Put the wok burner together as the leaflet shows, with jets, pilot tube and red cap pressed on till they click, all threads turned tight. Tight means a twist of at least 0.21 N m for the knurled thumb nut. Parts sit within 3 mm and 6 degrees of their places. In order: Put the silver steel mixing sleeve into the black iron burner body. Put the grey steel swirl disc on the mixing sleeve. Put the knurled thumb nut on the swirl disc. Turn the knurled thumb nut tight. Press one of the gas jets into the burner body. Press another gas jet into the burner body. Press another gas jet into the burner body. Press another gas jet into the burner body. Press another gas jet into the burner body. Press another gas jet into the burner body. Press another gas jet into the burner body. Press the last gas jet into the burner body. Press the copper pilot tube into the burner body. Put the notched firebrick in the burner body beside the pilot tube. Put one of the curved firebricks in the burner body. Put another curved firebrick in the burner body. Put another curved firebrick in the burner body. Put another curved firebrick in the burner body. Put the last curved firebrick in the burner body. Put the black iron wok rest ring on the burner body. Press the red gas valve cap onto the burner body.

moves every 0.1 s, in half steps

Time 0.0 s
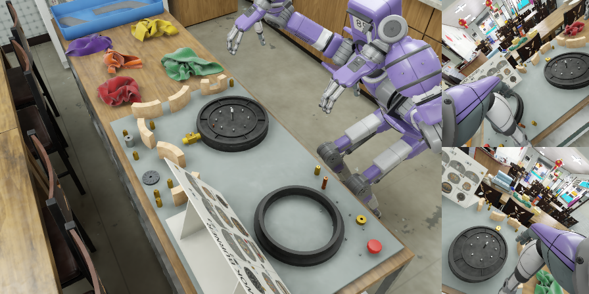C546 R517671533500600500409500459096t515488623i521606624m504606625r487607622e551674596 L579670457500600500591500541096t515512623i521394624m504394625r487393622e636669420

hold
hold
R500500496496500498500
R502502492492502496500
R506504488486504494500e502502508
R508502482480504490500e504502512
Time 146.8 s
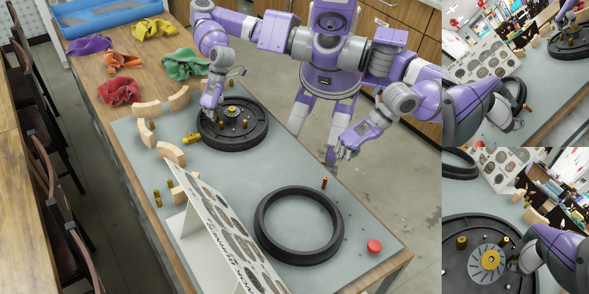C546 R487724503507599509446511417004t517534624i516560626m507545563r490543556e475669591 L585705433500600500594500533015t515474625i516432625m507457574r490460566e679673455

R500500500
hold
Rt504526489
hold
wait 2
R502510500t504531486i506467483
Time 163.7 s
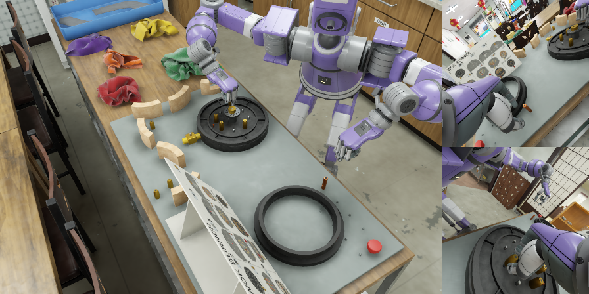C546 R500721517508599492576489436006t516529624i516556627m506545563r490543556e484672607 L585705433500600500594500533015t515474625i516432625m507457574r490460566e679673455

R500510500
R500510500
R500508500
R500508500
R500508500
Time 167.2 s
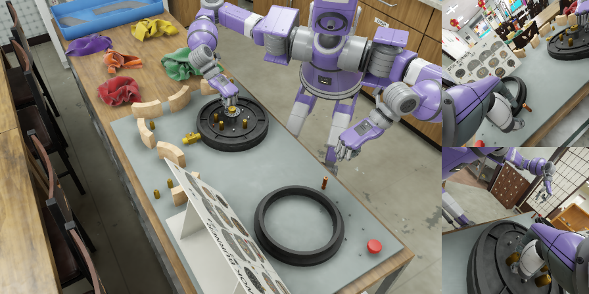C546 R501727517507599488576487436000t510533623i516554626m506544561r490543555e484672607 L586704433500600500594500533015t515474625i516432625m507457574r490460566e679673455

Rt507516495i504478490
Rt507513497i504481492
R498528502t506510497i503483493
Rt506509498i503484494
Rt506508498i503485494
Rt506512497i503481492
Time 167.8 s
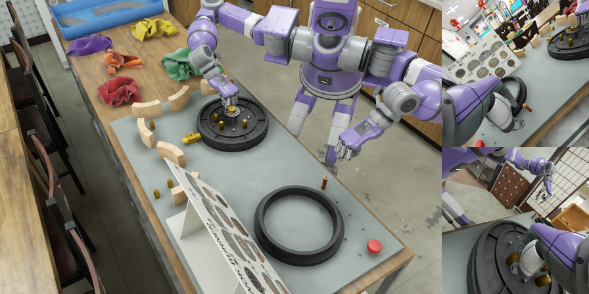C546 R501727517507599488576487436001t510533623i517554626m506544561r490543555e484672607 L586704433500600500594500533015t515474625i516432625m507457574r490460566e679673455

Rt506514496i503479491
Rt507518494i503475488
Ri500475488
hold
Rt507516495i504477489
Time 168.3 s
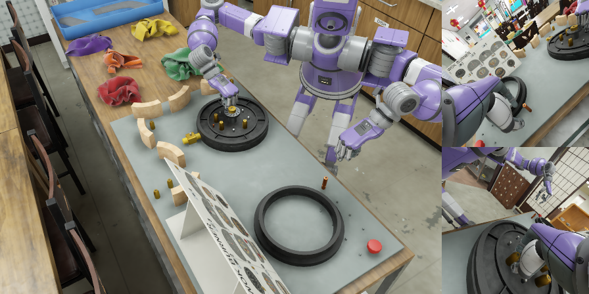C546 R501727517507599488576487436000t509534622i516554626m506544561r490543555e484672607 L586704433500600500594500533015t515474625i516432625m507457574r490460566e679673455

R498526502t507514496i504479491
R498506502t507513496i504480491
R498486504t507512497i503481492
R500484502t506510497i503482493
Ri503483493
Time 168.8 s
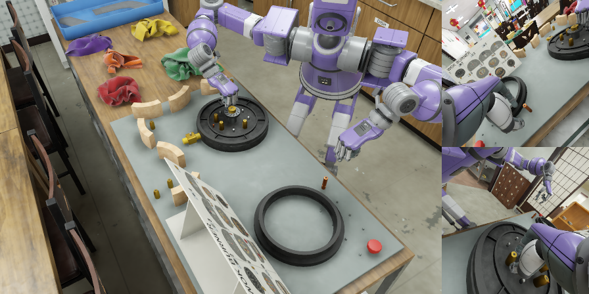C546 R500725517508599491576488436002t512532623i516554626m506545562r490543555e484672607 L585705432500600500594500533015t515474625i516432625m507457574r490460566e679673455

R500496502t503510497i503484494
Rt503512497
Rt502510497i502487495
R500502502t501503499i500496498
Rt500499500i499501500
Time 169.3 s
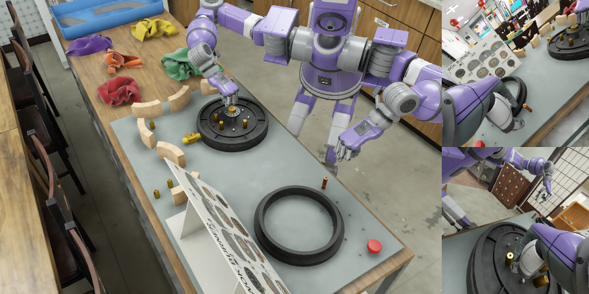C546 R501724517508599492576489436000t511534622i516553626m506545563r490543555e484672607 L585704433500600500594500533015t515474625i516432625m507457574r490460566e679673455

Rt501496501
Rt501495501i499503500
R500500500i499502500
R500496500t501493500i499507499m500500502r500499502
R500482500t502491501i499514499m500501504r500499505
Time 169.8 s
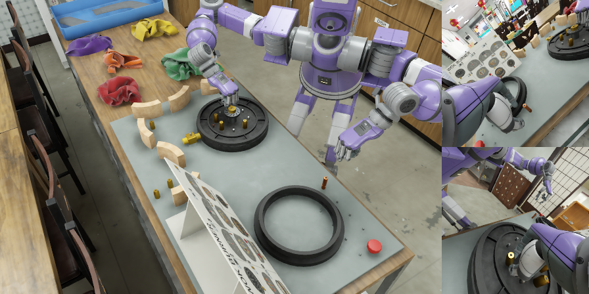C546 R500724518508599492576489436010t512527623i516559626m506545564r490543556e484672607 L585704433500600500594500533015t515474625i516432625m507457574r490460566e679673455

R500466500t503503501i500502500m500499511r500497510
R500454500504500504500t503505501i500496500
R500454500508500508500t502507500i500495500
R502474502510500508500t501506500i501494500
R502498504510500508500t500505500i500495500
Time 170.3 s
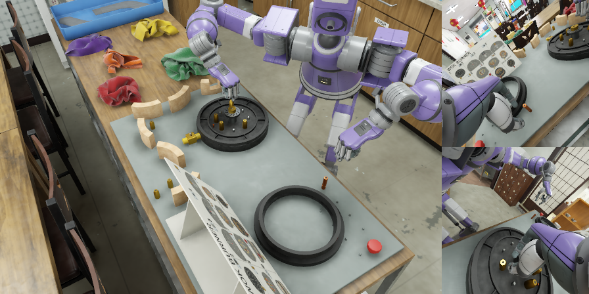C546 R501715518503600498576497435004t515532624i516558626m506544574r490540566e483672606 L585704433500600500594500533015t515474625i516432625m507457574r490460566e679673455

R502508504506498506500t500504500
R502508502504498504500t500504500i501493499
Rt500505500
hold
Rt500505500i500499500
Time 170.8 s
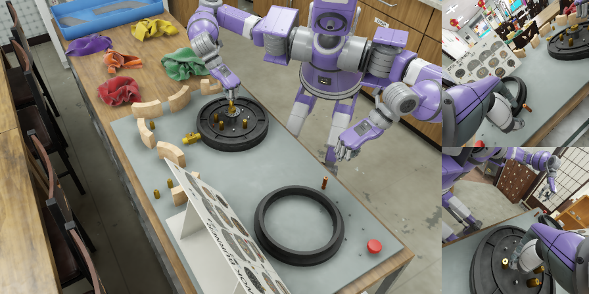C546 R501716519500600500577500436000t515537625i517551625m506544574r490540566e482672605 L585704433500600500594500533015t515474625i516432625m507457574r490460566e679673455

Rt500505500
Rt500502500
Rt501512496i502487496m500499499r500500499
R500502500t502514494i503485494m500500497r500500497
R500506500t502517493i503482493
R500510500t501508497i501492497m500500497r500500497
